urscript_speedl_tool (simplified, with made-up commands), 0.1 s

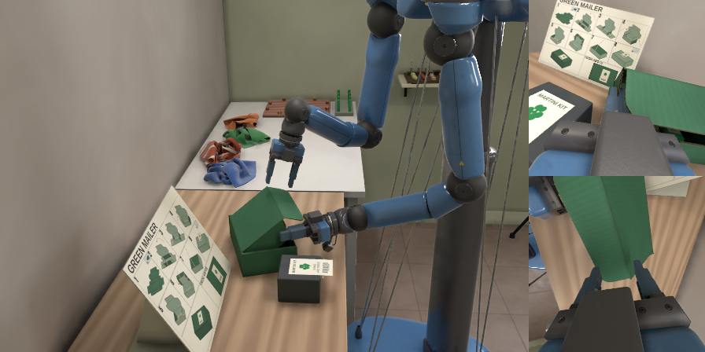R 19 667 1510, -26 96 -7, -96 -27 -8, 60. L 23 759 1339, -97 8 -22, -23 -4 97, 2. Base. Camera 871, -2 39 92, 100 4 0

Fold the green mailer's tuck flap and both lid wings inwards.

right: speedl(in_tool([0.032, -0.003, 0.079, 0.10, -0.12, -0.25]), a=5)
right: rq_move(92)
left: speedl(in_tool([0.000, 0.000, 0.000, 0.00, 0.00, 0.00]), a=5)
left: rq_move(254)
set_base([0.000, 0.000, 0.00])
